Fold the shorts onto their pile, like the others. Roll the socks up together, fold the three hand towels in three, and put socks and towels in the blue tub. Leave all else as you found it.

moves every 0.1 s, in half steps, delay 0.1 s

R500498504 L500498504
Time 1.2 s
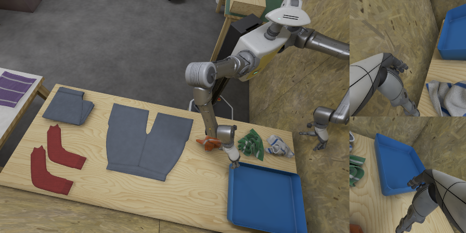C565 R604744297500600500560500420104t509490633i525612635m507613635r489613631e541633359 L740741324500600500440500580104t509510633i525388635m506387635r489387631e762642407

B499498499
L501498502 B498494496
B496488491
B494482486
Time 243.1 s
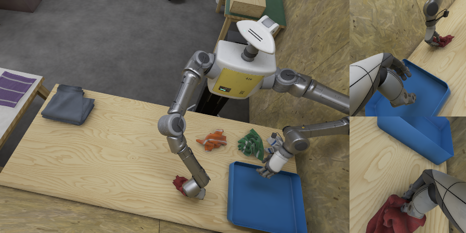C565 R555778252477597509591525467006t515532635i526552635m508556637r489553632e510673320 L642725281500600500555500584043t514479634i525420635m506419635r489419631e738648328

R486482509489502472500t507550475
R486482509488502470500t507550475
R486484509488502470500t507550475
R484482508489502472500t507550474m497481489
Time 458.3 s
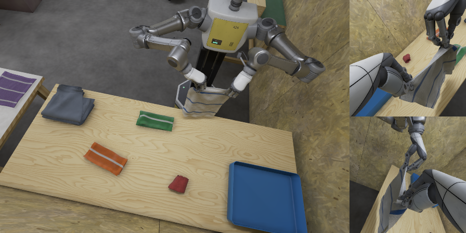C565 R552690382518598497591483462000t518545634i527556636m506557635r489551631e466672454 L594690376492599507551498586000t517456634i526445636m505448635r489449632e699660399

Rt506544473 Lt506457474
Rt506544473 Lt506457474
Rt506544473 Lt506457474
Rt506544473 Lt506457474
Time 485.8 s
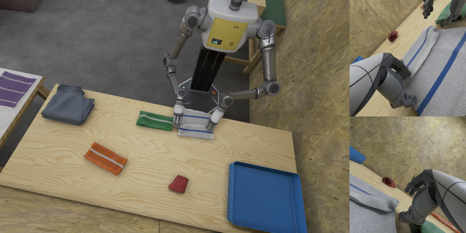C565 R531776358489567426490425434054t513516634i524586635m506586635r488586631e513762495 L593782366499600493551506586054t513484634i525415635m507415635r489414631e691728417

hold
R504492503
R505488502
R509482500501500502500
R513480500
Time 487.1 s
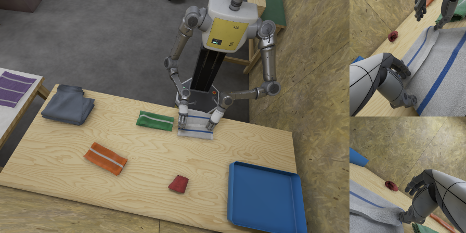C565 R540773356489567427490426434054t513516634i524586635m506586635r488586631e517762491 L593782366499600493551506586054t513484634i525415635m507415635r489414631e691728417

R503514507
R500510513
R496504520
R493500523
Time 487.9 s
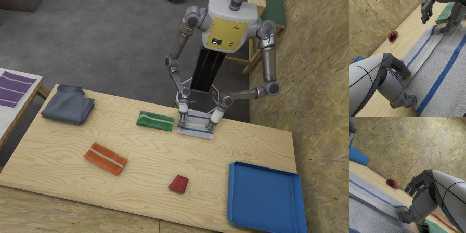C565 R539776362489567427490426434053t513517634i524586635m506586635r488586631e517763497 L593782366499600493551506586054t513484634i525414635m507415635r489414631e691728417

hold
hold
Rt500499499
hold
R501496502
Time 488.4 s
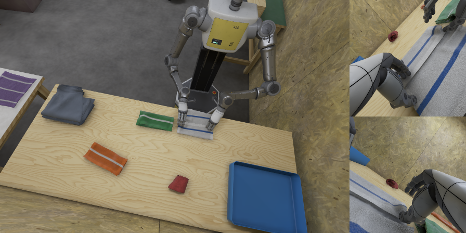C565 R539776363489567427490426434053t513516634i524586635m506586635r488586631e516763499 L593782366499600493551506586054t513484634i525415635m507415635r489414631e691728416

R501488506t500499500 L500498500
R499480512t500500501 L498500496
R501474526 L498500492
R504470538 L498498492
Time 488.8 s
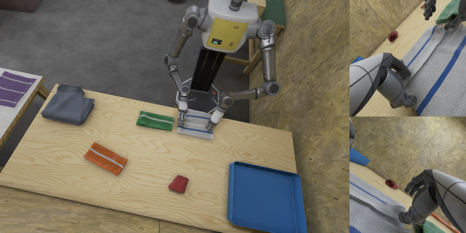C565 R539773365489567427490426434054t513516634i524586635m506586635r488586631e516763500 L592783365499600493551506586054t513484634i525415635m507415635r489414631e691728416

R509474547e488498532 L499498494i499500500
R510482549e490498536
R510488550e496498539 L501500497i499499500
R510490550e499500540 L501498497
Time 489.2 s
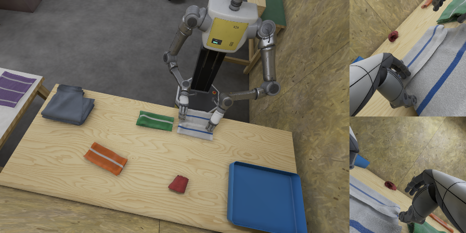C565 R540769376489567427490426434054t513516634i524586635m506586635r488586631e514763509 L592782363500600493551506586053t513484634i524415635m507415635r489414631e690728416

R509492542 Li500499500
R506494531 L500500500
R503496516
Li501500500
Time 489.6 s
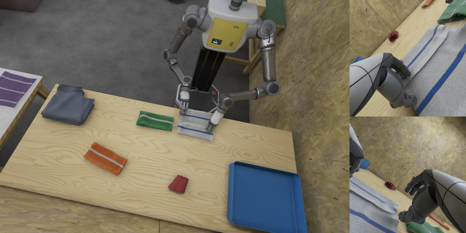C565 R542767382489567427490426434054t513516634i524586635m506586635r488586631e514763515 L592783363499600493551506586054t513484634i524414635m507415635r489414631e690728416

hold
hold
R502498514 L502486504t500499500
R506500531 L503472505
R509500547 L506456513498500501500
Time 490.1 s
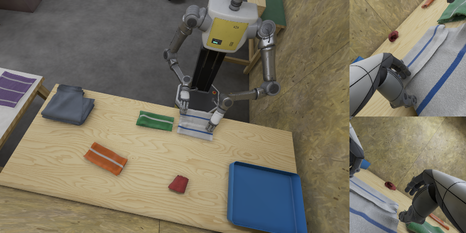C565 R542768383489567427490426434054t513516634i524586635m506586635r488586631e514763516 L592782363499600493551506586054t513484634i525414635m507415635r489414631e690728415

R509498553e499494545 L508450523496500502500
R506498541502498504500 L507462525486496504500
R505500524504494505500 L506480526475494507500
R502502514507492506500 L506492531470492507500
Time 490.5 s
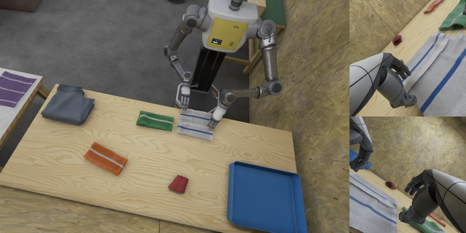C565 R543768393489567427491426433054t513516634i524586635m506586635r488586631e514762525 L593773366498599488550511586053t513484634i525414635m507415635r489414631e694726416

R503498512507492506500 L506494537468492508500e512540541
R503498512505492506500 L507494543468492508500
R501498513505492506500 L508494549468492508500
R501500513506494508500 L509494553468492508500
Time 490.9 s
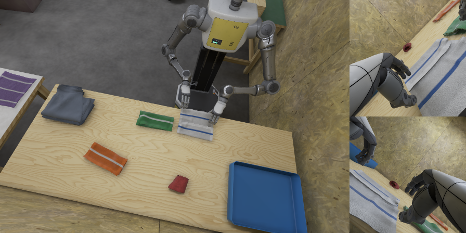C565 R544768395490570429498429430054t513516634i524586635m506586635r488586631e509760525 L595771372493594466543533584053t513484634i525414635m507415635r489414631e697735425

R503500512508494507500 L509496557468492508500
R502500510507494506500 L511496561468492508500e507538552
R502500510505492506500 L509498562468494508500
R503500507504494505500 L507498552475494507500
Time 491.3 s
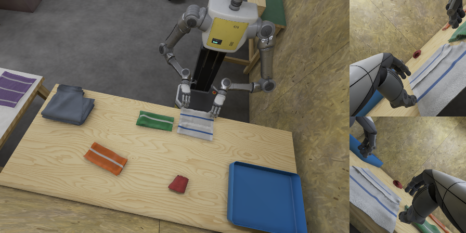C565 R544769398490573432505433426054t513516634i524586635m506586635r488586631e503757525 L597769383491583445536554576053t513484634i525414635m507415635r489414631e698744436

R503498505504496503500 L505500539482496504500
L504500522490498502500
hold
hold
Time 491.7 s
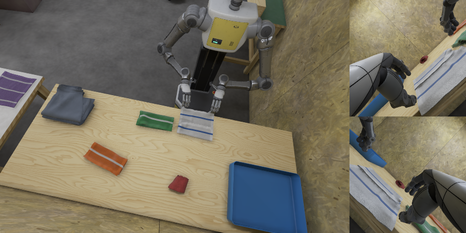C565 R544769399490574434509434425054t513516634i524586635m506586635r488586631e500756524 L598768391489574434531566569053t513484634i525414635m507415635r489414631e699749443

hold
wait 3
L503498501
hold
hold
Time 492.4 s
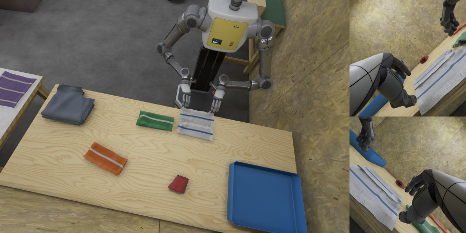C565 R544769399490574434509435425054t513516634i524586635m506586635r488586631e500756524 L598768391489574434531566569053t513484634i525414635m507415635r489414631e699749444

hold
R503506505498500501500 L502508504497500499500
R504516509494502501500 L501518506494500501500
R508528512489504501500 L501530511490500502500e497506508
R509536514487504500500 L501538513489500505500e498508510
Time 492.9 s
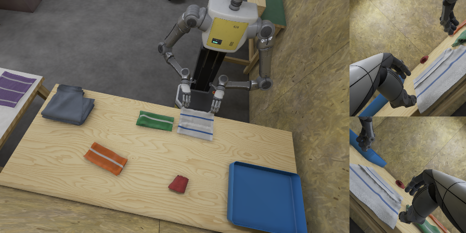C565 R545771400489572432509432427054t513516634i524586635m506586635r488586631e506758529 L598771391489572432531568567053t513484634i525414635m507415635r489414631e699750445

R510542513487504500500 L501542511489500505500e495510513
R510544511487504500500 L502544508486500504500e492512515
R506546508489502501500 L500544504490500502500e490510511
R502546504494500501500 L500544500495500503500e490508507
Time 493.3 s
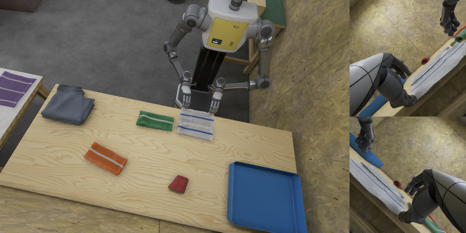C565 R547779402487566426507426433054t513516634i524586635m506586635r488586631e513760534 L598779393488566426529574561053t513484634i525414635m507415635r489414631e698752447

R500542500 L501542497e489506505
R499538498 L502540499e491506504
R499528503 L503528505
R502516508 L502516510
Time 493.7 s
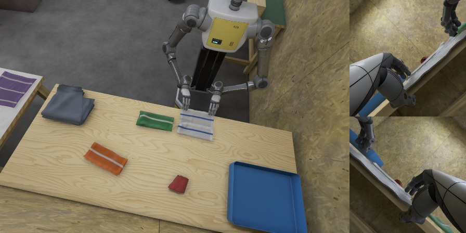C565 R546788401487564424507424435054t513516634i524586635m506586635r488586631e510759531 L598788392487564424528576559053t513484634i525414635m507415635r489414631e696753449

R502506508 L502506508
L500502504
hold
Li499501500
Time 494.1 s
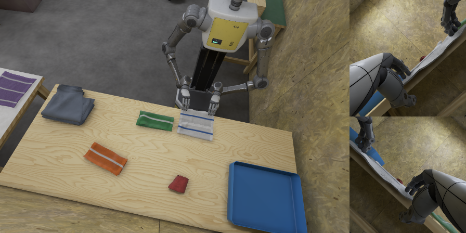C565 R547790402487564424507424435054t513516634i525587635m506586635r488586631e510759531 L598790394487564424528576559053t513484634i525414635m507414635r489414631e696754450

hold
Ri501498500
R503498501t501503500i500496500m500497500r500496500 Lt501497500i500504500m500503500r500503500
R502494499t501505500i500495500m500495500r500495500 L500494500t501495500i500505500m500504500r500505500
R504492498i500495500r500495500 L499492498m500505500r500505500
R504494498t501504500i500495500m500495500r500495500 L499492498t501496500i500505500m500505500r500505500
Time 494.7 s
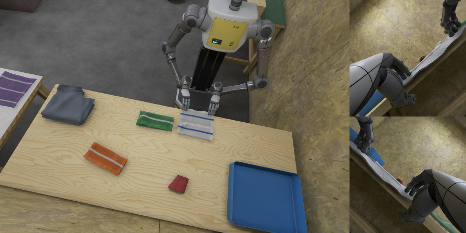C565 R547790402487564424507425435047t513519634i525584635m506583635r488582631e510759531 L598790393487564425528575559047t513481634i525416635m506417635r489418631e696754450

R501494497t501504500i500495500m500496500r500495500 L499492498t501497500i500505500m500504500r500505500
R501492497t501504500i500495500m500496500r500495500 L499492498t500497500i500505500m500505500r500505500
R501492497t501504500i500495500m500496500r500495500 L499492498t500497500i500505500m500504500r500505500
R501492497t501504500i500494500m500496500r500495500 L499492498t500497500i500505500m500504500r500505500
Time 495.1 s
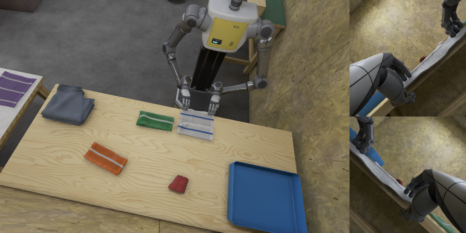C565 R547789401487564425507425435038t514524634i525578636m506578635r489576631e511760531 L597789393487564425528575559038t514477634i525422635m506423635r489424631e696754449

R501492497t501504500i500494500m500496500r500495500 L499492498t501497500i500505500m500504500r500505500
R501492497t501504500i500494500m500496500r500495500 L499494498t501497500i500505500m500504500r500505500
R501494497t501504500i500494500m500496500r500495500 L498494496t501496500i500505500m500504500r500505500
R501494497t501504500i500494500m500496500r500495500 L498492496i500505500m500504500r500505500
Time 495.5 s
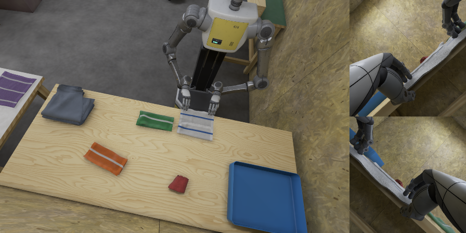C565 R547787400487564425507425435026t515529634i525571636m506572635r489569631e511760530 L597787392487564425528575559028t515473634i525429636m506428635r489431631e696753448

R501492497t501504500i500494499m500496500r500495500 L499492498t501496500i500505500m500504500r500505500
R501492497t501504500i500493499m500496500r500495500 L499492498t501496500i500505500m500504500r500505500
R501494497t501504500i500494500m500496500r500495500 L499494498i500506500m500505500r500505500
R501494497t501504500m500495500r500495500 L498494496t501496500i500506500m500505500r500505500
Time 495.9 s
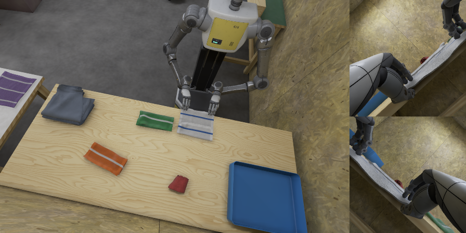C565 R547786400487564425507425435017t516533634i525565635m506568635r489564632e512760530 L597786391487564425528575559019t515469634i525434636m506433635r489436631e695753448

R501494497t501504500i500495500m500495500r500494500 L498494496t501496500i500506499m500505500r500505500
R501494497t501504500i500494499m500495500r500494500 L499492498i500506499m500505500r500505500
R501494497t501504500i500494500m500495500r500494500 L499494498t501496500i500505500m500505500r500505500
R502494499t501504500i500494500m500495500r500494500 Li500504500m500505500r500505500
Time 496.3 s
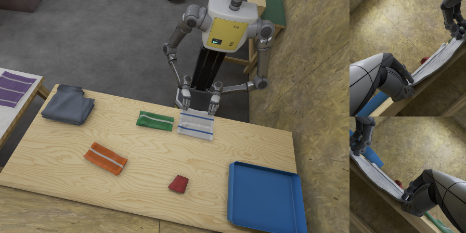C565 R547785399487564425507425435006t516538634i525559636m506562635r489557632e512761530 L596785390487564425528575560008t516465634i525441635m506439635r489442631e695753448

R502496499t501504500i499494499m500495500 L500496500t501496500i500505500m500505500r500505500
Rt501505500i499493498m500495500 Lt501496500i500505499m500505500r500504500
Rt501507499m500494499 Lt501496500i500506499m500505500
Rt500503499i499497499m500493499 Lt501494500m500506499
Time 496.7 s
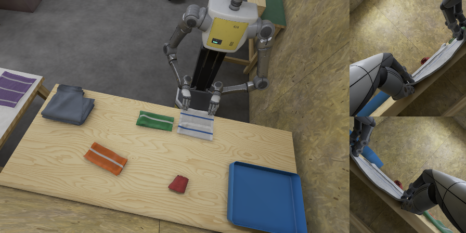C565 R547785398487564424507425435002t516539635i526556636m506558636r489552632e513761529 L596785390487564425528575559003t516463635i525444636m507444636r489448632e695753447

Rt501511497i498494498m500496498r500499500 Lt501497500i499503499m500503499
Rt504529489i496484494m499491495 Lt502480493i497511496m499507496
Rt506544478i494476488m499487492 Lt505462483i494520491m499513493
Rt507548473i492473486m499484491 Lt507451473i492526486m498517491
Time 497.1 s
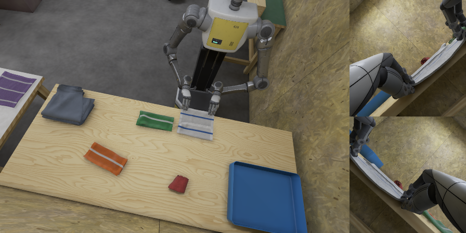C565 R547785398487564424507424435000t517540635i527555636m506557637r489551632e513761529 L596785390487564425528575559000t516462635i525447635m506445636r489448632e695753447

Rt507547473 Lt507452473i492525486m498517491
Rt507546473i492472486m499483491 Lt507452473
R501498502t507546473 L501498502t507452473m496518490
R500488500504502498500t507546473 L500488500504500498500t507453473
